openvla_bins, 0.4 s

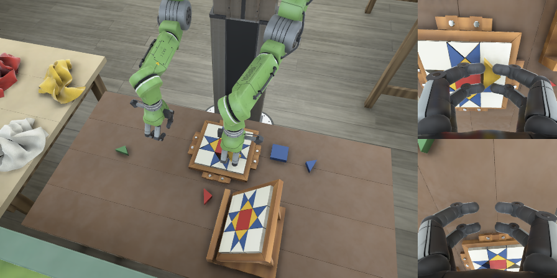R -170 -30 1040, 4 54 84, 35 -80 49, 22, tips 19 -19 131, 18 19 130, -18 19 131, -18 -19 131. L 81 55 977, 5 54 84, -27 81 -51, 10, tips 18 14 131, 18 -11 131, -18 -12 131, -18 13 132. Base. Camera 914, -4 -54 -84

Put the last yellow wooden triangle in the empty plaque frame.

128 128 128 128 128 128 46 128 128 128 128 128 128 128 128 128 128 128 128 105 125 145 128 127 126 0 128 128 128 128 128 128 128 128 128 128 128 128 128 128 128
